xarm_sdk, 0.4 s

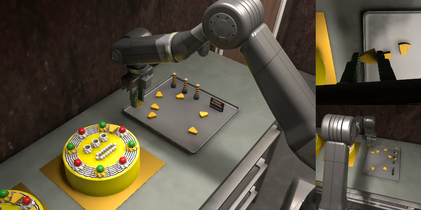R 707 -119 84, 1 0 -100, -6 -100 0, 28. Base. Camera 206 617 813, 38 -67 -64, -85 -52 3
arm.set_servo_cartesian([706.9, -119.5, 84.4, -180.0, -0.4, -3.5])
arm.set_gripper_position(217)
base.move(0.0, 0.0, 0.0)

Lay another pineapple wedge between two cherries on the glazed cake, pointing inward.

arm.set_servo_cartesian([667.4, -33.3, 129.1, -180.0, 0.1, -16.7])
arm.set_gripper_position(210)
